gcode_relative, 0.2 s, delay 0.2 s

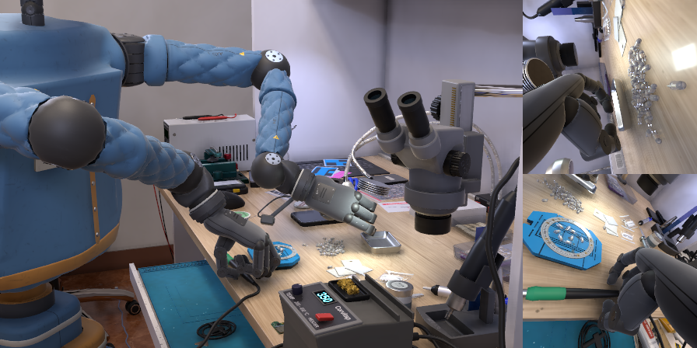R 489 50 0, 0 0 -100, 95 31 0, 13, tips 17 26 107, 26 67 109, 6 44 75, -13 40 67. L 612 318 33, 47 68 -56, -86 49 -12, 7, tips 17 -30 107, 25 -63 108, 6 -44 74, -13 -40 67. Camera 1034 -947 483, -44 86 -25, 89 46 -1

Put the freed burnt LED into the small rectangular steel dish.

T1 G91 G1 X-6.1 Y-6.7 Z31.7 A0.0 B0.0 C0.0 S13.0
T2 G91 G1 X-28.2 Y-13.0 Z10.2 A-1.8 B0.2 C3.3 S7.4
